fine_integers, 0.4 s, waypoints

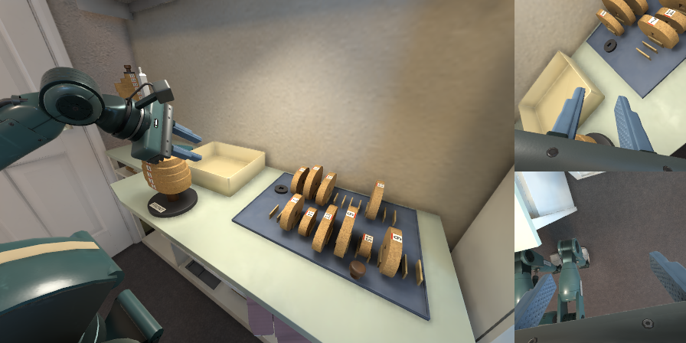R 300 -358 222, 0 0 -100, 0 -100 0, 110. L 359 395 270, 80 -9 -59, -55 -50 -67, 36. Base. Head 34 28. Camera 105 51 425, 73 50 -47, 56 -83 0
30035,-35830,22170,31398,-10,-4,11000,35856,39495,27027,-21388,13056,-11522,3604,0,0,0,5960,4903

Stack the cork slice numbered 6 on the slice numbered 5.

30046,-35828,22171,31404,-11,-9,11000,44870,26131,23795,-25775,10398,-7990,3604,-1,1,0,5988,4903
